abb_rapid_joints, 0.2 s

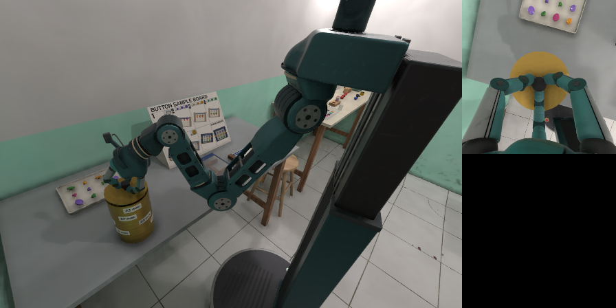R joints -34 26 129 6 -98 152, 480 240 210, 42 1 -91, -49 -84 -24, 19, tips 0 -18 152, 15 9 151, -16 9 152. Torso joints 597. Camera 26 540 666, 32 -76 -57, -89 -44 8
MoveAbsJ [-33.6,25.9,129.5,6.1,-98.4,152.4], vmax, fine, tool0;
g_MoveTo 19.0;
Set_thumb [0.0,-17.6,152.0];
Set_index [15.5,8.9,151.4];
Set_middle [-15.5,9.0,151.8];
Set_torso [596.8];

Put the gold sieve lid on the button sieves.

MoveAbsJ [-33.5,24.7,129.3,6.2,-97.0,152.2], vmax, fine, tool0;
g_MoveTo 4.5;
Set_thumb [0.0,4.4,140.0];
Set_index [-8.5,-6.1,134.4];
Set_middle [9.4,-9.0,133.8];
